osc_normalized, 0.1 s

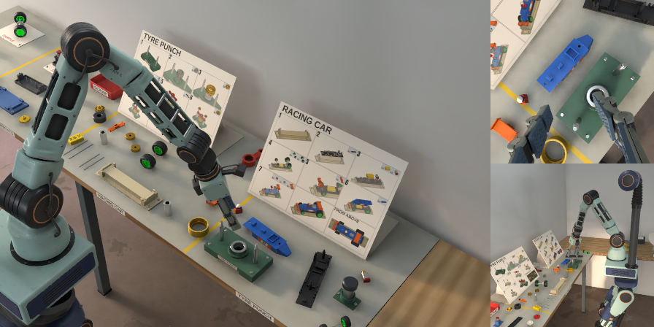R 451 -241 131, 28 -20 -94, -65 -76 -4, 63. Base. Camera -517 -988 1414, 60 44 -67, 60 -80 2

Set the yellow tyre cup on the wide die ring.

[-0.045, 0.117, 0.022, 0.004, 0.021, 0.077, 0.00, 0.000, 0.000, 0.000]
